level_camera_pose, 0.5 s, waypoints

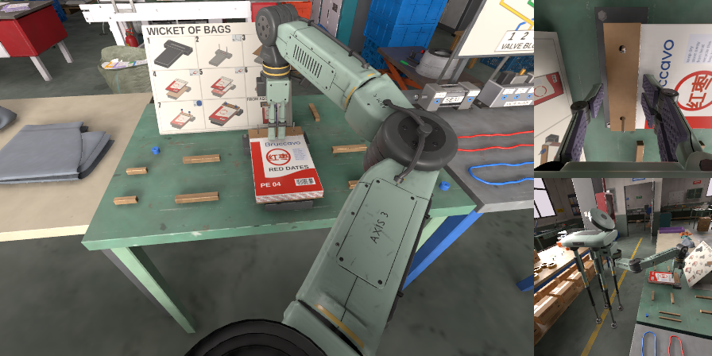R 23 380 575, 1 100 0, 11 0 -99, 50. Base. Camera 448, 0 71 70, 100 0 0
R506595394501600500511500401050 B500500500

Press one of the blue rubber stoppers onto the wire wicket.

R514583390501600500511500401036
